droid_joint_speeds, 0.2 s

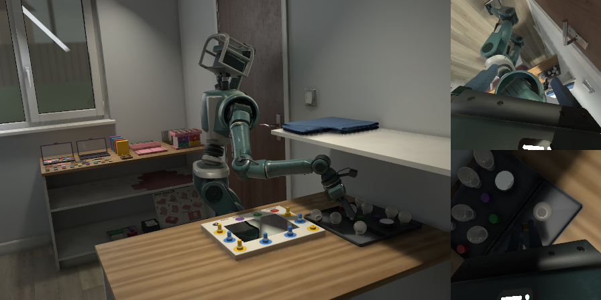R joints -17 52 38 81 -125 68 -8, 355 -687 67, 45 -20 -87, -39 -92 1, 12. L joints 153 -6 76 126 20 104 126, 101 362 418, 14 -57 -81, 84 -37 40, 110. Torso joints 383. Base. Camera -273 -1961 618, 14 97 -21, 99 -15 -6

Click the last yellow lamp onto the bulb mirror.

[-0.28, 0.18, 0.48, -0.45, 0.88, 0.21, -1.61, 1.00, 0.00, 0.00, 0.00, 0.00, 0.00, 0.00, 0.00, 0.00, -0.001, 0.000, 0.000, 0.00]
